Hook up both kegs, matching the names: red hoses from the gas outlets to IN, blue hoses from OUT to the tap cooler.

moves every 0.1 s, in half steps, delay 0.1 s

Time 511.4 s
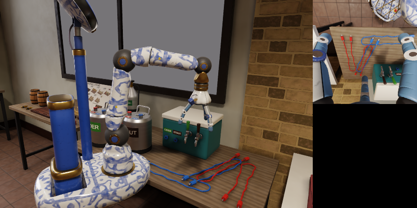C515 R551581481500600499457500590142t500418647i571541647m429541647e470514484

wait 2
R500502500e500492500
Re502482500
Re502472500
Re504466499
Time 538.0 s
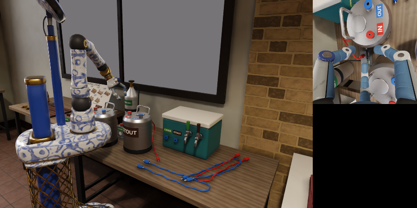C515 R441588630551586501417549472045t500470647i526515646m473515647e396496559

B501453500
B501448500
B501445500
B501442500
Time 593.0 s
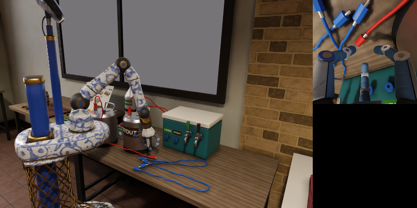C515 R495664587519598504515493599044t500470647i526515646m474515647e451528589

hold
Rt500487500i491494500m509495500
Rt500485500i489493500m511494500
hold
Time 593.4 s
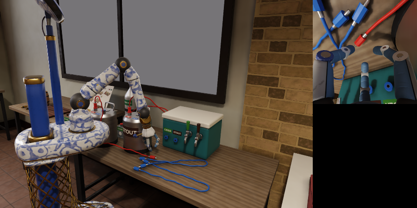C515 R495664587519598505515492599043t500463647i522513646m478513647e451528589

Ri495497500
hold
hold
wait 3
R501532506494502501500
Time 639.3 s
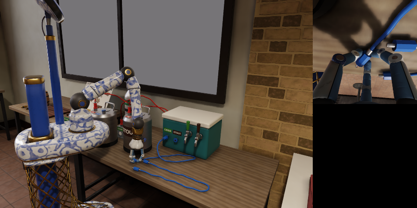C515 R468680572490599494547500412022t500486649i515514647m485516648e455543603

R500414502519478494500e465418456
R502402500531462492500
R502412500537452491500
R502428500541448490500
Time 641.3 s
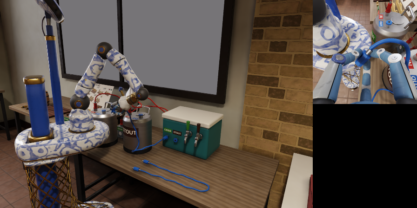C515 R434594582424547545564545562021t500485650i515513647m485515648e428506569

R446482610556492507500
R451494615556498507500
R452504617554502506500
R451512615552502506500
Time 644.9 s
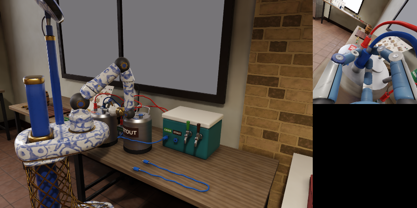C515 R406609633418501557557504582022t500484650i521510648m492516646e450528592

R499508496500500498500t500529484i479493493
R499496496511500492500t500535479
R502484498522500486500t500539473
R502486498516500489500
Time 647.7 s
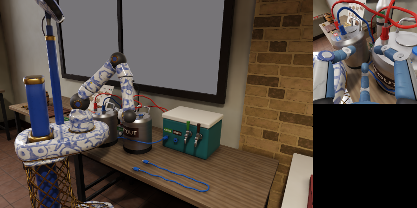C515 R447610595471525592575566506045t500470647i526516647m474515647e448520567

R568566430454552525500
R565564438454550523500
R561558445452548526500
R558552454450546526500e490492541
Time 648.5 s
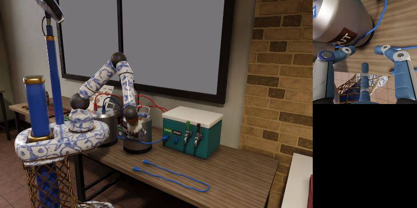C515 R473635572506578562520560423045t500470647i526516647m474515647e448520574

R549542478451544530500
R547550479451544530500e510544592
R547558481451544530500
R542574484454540527500
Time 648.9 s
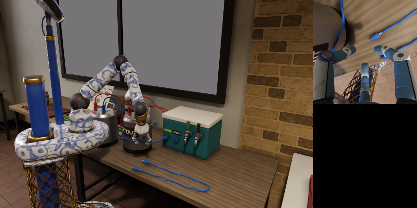C515 R483645565501595530482530406045t500470647i526516647m474515647e448525589

R536586485459532522500
R523582491474520515500
R510566498487510507500
R502538500494504501500
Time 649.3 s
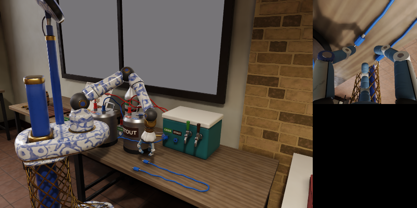C515 R489661562490599508461504408045t500470647i526516647m474515647e455543603

hold
hold
hold
Rt500487500i492495500m508495500
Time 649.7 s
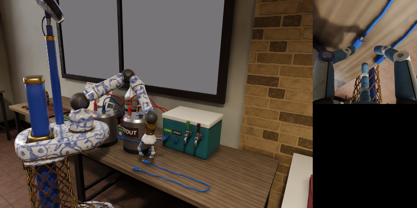C515 R489664561490599507460502409045t500470647i526516647m474515647e457547603

Rt500485500i489493500m511493500
Rt500488500
hold
hold
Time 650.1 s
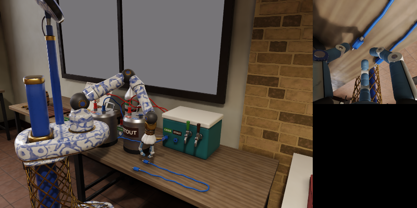C515 R489664561490599507460502409039t500456647i516510647m484509647e457547604

hold
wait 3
R494530503502500502500
R489560506503500504500e520544498
R489568506503500504500
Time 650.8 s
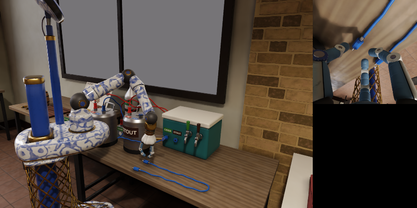C515 R489666562489599507460502409037t500455647i515509647m485509647e458548603

R491556504
R494540503
R498526500
R500512500
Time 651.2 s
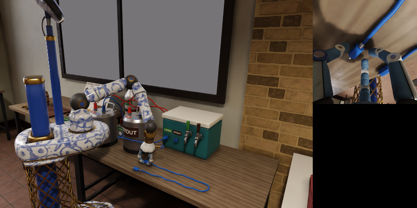C515 R487678563487599508460503409037t500455647i515509647m485509647e461557602

hold
hold
Rt500511500
Rt500523502
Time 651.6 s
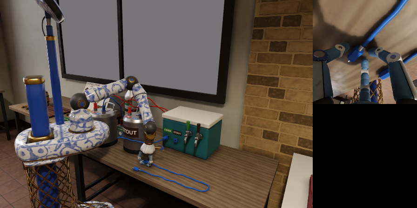C515 R487680563488599508460503409037t500455647i515509647m485509647e462558602

Rt500520503
Rt500521501
Rt500525496
Rt500526494m500498499
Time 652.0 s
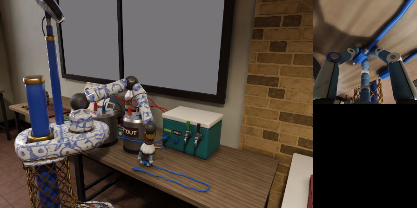C515 R487680563488599508460503409023t500478650i515509647m485511647e462558602

Rt500530490i500497499m501494498
Rt500534483i500492498m502487496
Rt500538476i500485497m502479495
Rt500535474i500478495m505473492
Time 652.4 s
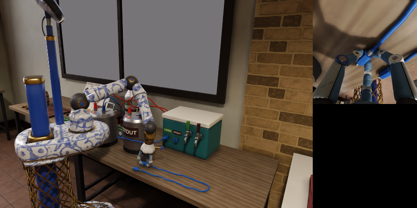C515 R487680563488599508460503409023t500488651i515517647m484518647e462558602

Rt500532476i498474493m509471490
hold
hold
hold
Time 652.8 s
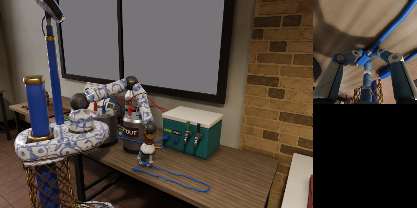C515 R487680563488599508460503409022t500486650i516513647m486517647e462558602

R508472498504500499500
R521446492509500496500
R553440479524502487500
R586452471539502480500e532482404
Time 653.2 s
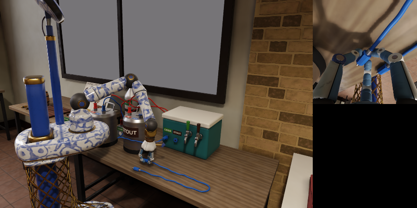C515 R490673562490599513460508409022t500486650i516512647m486517647e461554600

R609476463548500476500
R617496461552502474500
R619504465550508476500
R619498471543516481500
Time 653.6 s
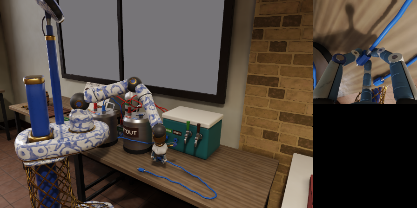C515 R513669556506589545462544418022t500485650i516512647m486516647e470556576

R602476488522532496500
R578452505501544514500
R548436525483548526500e491466569
R521434537472546532500e482454597
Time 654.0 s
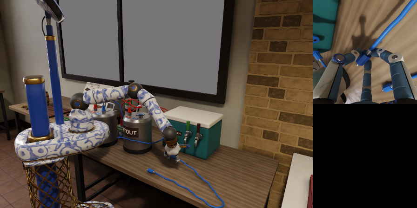C515 R532662554516584551443550435022t500485650i516512647m486516647e472563563

R506430560473550528500e468440610
R499428580478552514500e455434615
R493438599494546491500
R486454609506538468500
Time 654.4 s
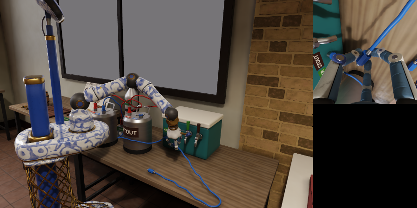C515 R534648567517594531417531454022t500485650i516512647m486516647e466551585

R479472602512536459500e428420561
R474486587511540463500e435440551
R467500561508550476500e441462554
R463510540502558489500
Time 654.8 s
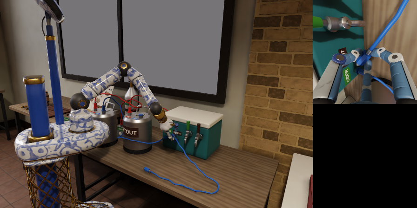C515 R530643587549582527419555481022t500485650i516512647m486516647e452535599

R461518520501564504500
R464522505499566515500
R471528499500564520500
R483534505500558520500
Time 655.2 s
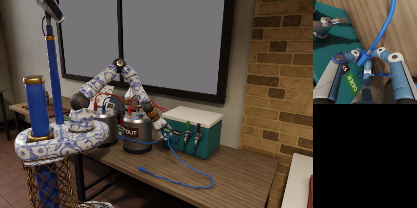C515 R522647589553585503417552520022t500485650i517512647m487516647e443531608

R509540517499546516500
R530540529498532511500
R534536530499518506500
R528530531
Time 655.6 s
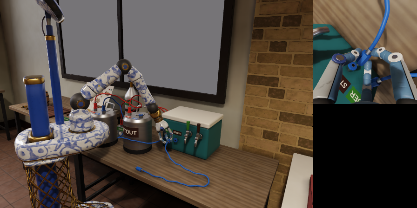C515 R525655593543589488421544544022t500485650i517511647m487516647e452531592

R520516517
hold
hold
R498498502
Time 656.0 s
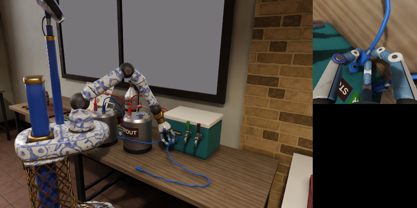C515 R528658596542590487422543545022t500485650i517511647m487516647e457536590

hold
hold
hold
R503500504502506500500
R506502509502510500500
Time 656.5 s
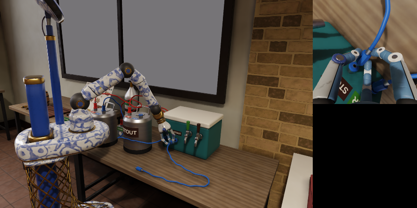C515 R528658596542590487422543544022t500485650i517511647m487516647e457536590

R508504511502510498500
R508504511500508498500
R506502509500506500500
R505500507
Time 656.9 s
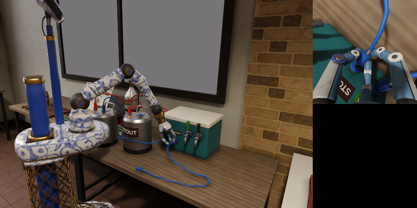C515 R530659598542589485425544550022t500485650i517511647m487516647e457538592

R505498507
R505498507
R506498509
R506500511
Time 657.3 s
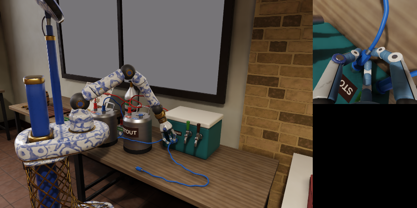C515 R531659600542590485426543551022t500485650i517511647m487516647e458539591

R506500511504506497500
R509498513509510494500
R509498515511512492500
R509498517511512492500
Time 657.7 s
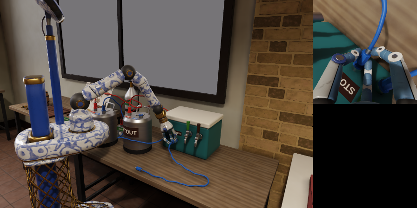C515 R532659601543589486428543555022t500485650i519510647m489517646e458540592

R510498520509514494500
R512498520507512495500
R512496520505508495500
hold
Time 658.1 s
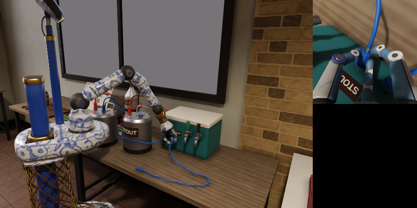C515 R533659602545588486436543564022t500485650i521507647m493518645e457541595

Rt500513493i488503498m485483502
Rt500519490i482505497m482485503
Rt500525485i476506495m480486503
R509496513t500530481i473503492m481485502
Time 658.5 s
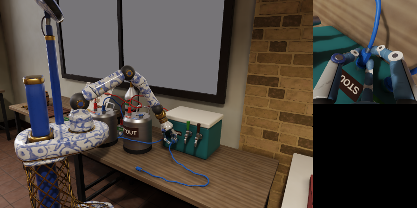C515 R533659603545588486437543565023t500485649i520510648m491519646e457541596

R503496507496490503500t500533478i472499489
R498498502489480508500t500535476i471495486m486482501
R496498501491482506500
R495500505496492503500
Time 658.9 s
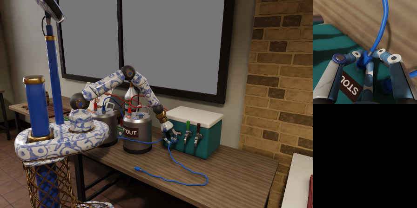C515 R533659602544589485431544557023t500490647i514517648m485523647e458540593

R495500507
hold
Rt500501500i506482497
R493500505i506478494
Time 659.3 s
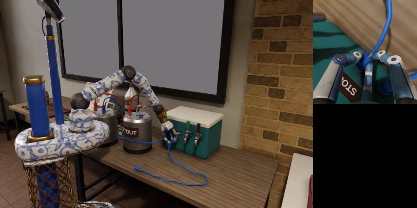C515 R533659602543589485427544553024t500492646i512519648m482523648e459540592

R492500502i506478494
R497498494t500513495i504478491m496486499
Rt500523490i502479492m497487499
Rt500531484i501479494m498487499
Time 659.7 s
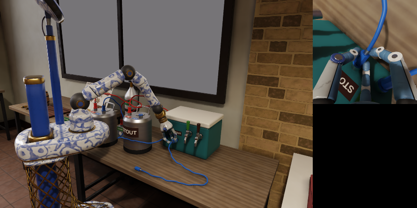C515 R532659603543589486428544553025t500482651i517508645m481515648e458540593

hold
R499498494t500512495i497500502
Rt500519490i495500502m498485498
Rt500526485i494499502m499485498
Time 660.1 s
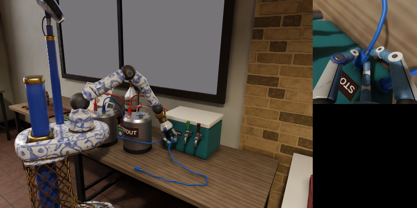C515 R532659602543589486428543554025t500483650i517509646m481516648e458540592

Rt500532480i494495500
Rt500535477i495490498
Rt500537474i496486494
hold
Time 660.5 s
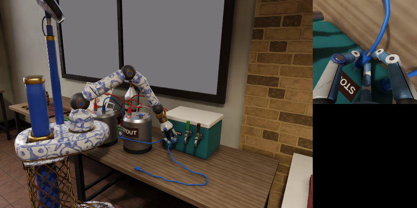C515 R532659602543589486428543554024t500488648i514514650m480519649e458540592

Rt500495498i500495496m507488497
R494500501t500486499i505497497m503488497
R492498500t500479498i511500497m497490497
R491496496t500481497i514503498m494495497
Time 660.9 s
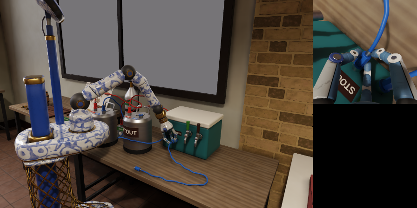C515 R532659602543589486428543554026t500481647i515512647m481517648e458540592

R489492494500500500500t500491499i509503500m492495497
R487484496t500500501i503502501m493496498
R482470500502498498500t500504502
R474456503502496498500m497499500
